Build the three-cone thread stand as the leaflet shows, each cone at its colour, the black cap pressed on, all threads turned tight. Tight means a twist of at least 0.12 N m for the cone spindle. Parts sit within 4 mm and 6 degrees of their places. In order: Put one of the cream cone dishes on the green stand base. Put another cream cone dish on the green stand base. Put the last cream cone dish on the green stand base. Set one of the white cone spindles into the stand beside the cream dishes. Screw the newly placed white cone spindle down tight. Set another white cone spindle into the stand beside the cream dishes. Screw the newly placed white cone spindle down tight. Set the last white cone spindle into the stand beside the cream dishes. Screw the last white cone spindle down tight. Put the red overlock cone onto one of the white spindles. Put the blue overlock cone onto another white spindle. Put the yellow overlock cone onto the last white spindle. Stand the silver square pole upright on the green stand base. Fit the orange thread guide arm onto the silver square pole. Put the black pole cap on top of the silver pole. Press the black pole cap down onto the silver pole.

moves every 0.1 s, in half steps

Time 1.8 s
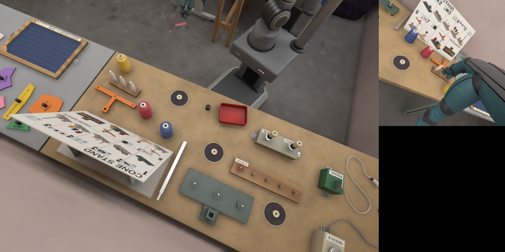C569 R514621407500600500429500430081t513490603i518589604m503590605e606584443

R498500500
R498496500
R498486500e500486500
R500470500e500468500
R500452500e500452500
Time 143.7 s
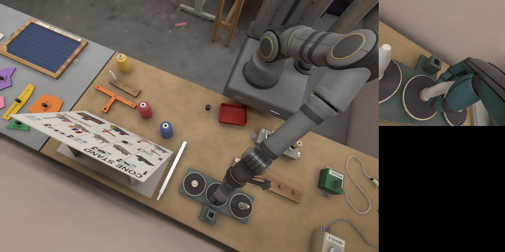C569 R536673254501600503432503427024t512521604i518558605m503558605e593576317

R501486494496422502500
R499486494496424502500
R497484494496422500500
R497486494496420500500e363506558
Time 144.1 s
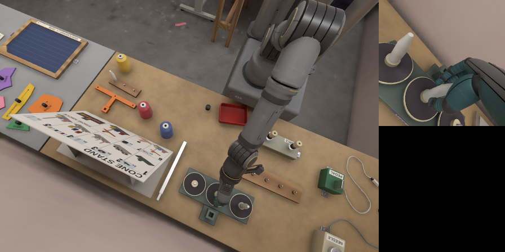C569 R537672253500600502469502405024t512521604i518558605m503558605e565568327

R494488495496412498500e380522550
R496494496496394498500e390540537
R496496498498376496500
R496498500498364496500
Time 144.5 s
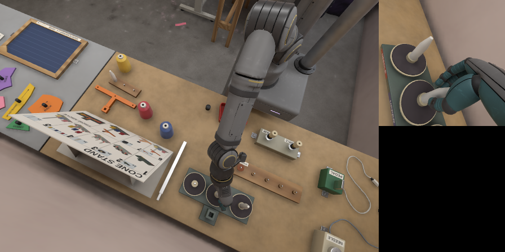C569 R537671252499600501527501404024t512521604i518558605m503558605e547573334

R496500504500358498500
R496502504500356498500
R495504506500356498500t500500501
R495504506502356498500
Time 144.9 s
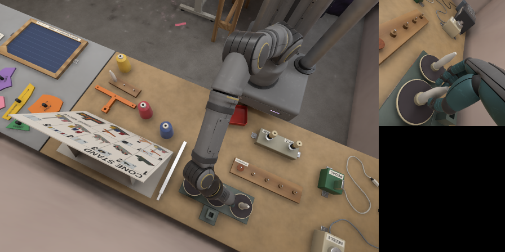C569 R536671252499600499588500453025t513520605i518558605m503558605e539587329

R495506506502362498500
R495504506502380500500
R497504506504408500500
R499502506504444500500
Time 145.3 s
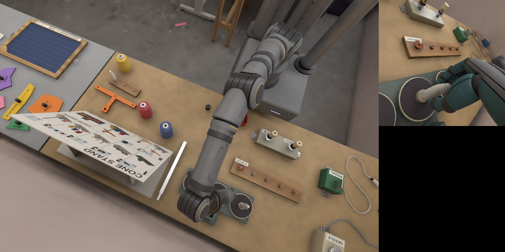C569 R536671252500600499599500515025t513521605i518558605m503558605e543607316

R502502504502472500500t500500499
hold
hold
hold
Rt500501500i500498500m500499500
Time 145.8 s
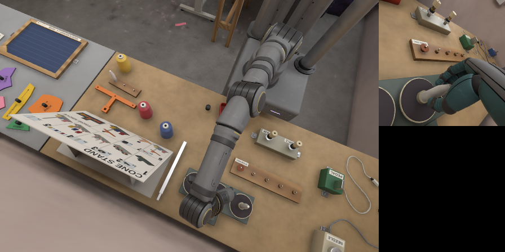C569 R536671253500600500597500522025t513521604i518558605m503558605e546612313

Rt500507500i500495500m500494500
Rt500509500i500495500m500491500
Rt500504500i500494500m500496500
Rt500499500i500494500m500496500
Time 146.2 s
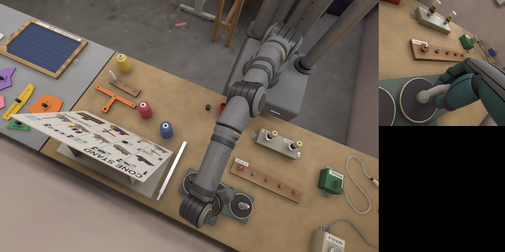C569 R536671253500600500597500522014t513525605i518553606m503551605e546612313

R500498500500506500500t500502499i500498499m500501500
R500498500500526500500t501507498i499496498m500499499
R498498500500554500500t501509498
R500498502500586500500t500505499i500498499m500501500
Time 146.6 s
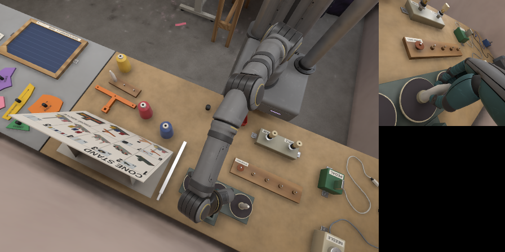C569 R536671253500600500599500511013t513526604i518552605m503551604e543607315

R500498502500612500500m500500501
R502498504500628500500i500497499
R502500504500634500500
R502500504500636500500t502505499
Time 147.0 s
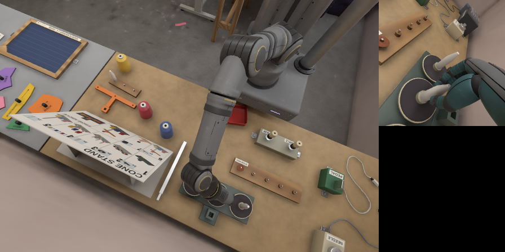C569 R536671252500600500580500440013t511525604i518552605m503551605e538589328

R502500504500638500500t503507498i499497499m500500499
R501500506500638500500t504508498i499497499m500499499
R501500506500636500500t504510497i500496499
R502502504500624502500i500495499
